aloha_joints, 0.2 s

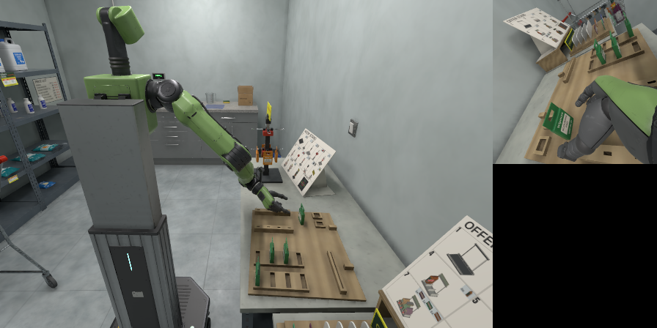R joints -37 48 85 -95 -137, 68 -642 936, 7 -91 -41, -98 0 -18, 50, tips 15 2 124, 15 91 125, 6 44 74, -10 40 66. Torso joints 875. Base. Camera -893 -468 1579, 91 1 -42, 2 -100 1
[-0.644, 0.830, 1.490, -1.660, -2.397, 0.52, 0.015, 0.002, 0.124, 0.015, 0.091, 0.125, 0.006, 0.044, 0.074, -0.010, 0.040, 0.066, 0.875, 0.000, 0.000, 0.000]

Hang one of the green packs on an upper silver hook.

[-0.657, 0.825, 1.454, -1.647, -2.527, 0.52, 0.015, 0.002, 0.124, 0.015, 0.092, 0.125, 0.006, 0.044, 0.074, -0.010, 0.040, 0.065, 0.875, 0.000, 0.000, 0.000]
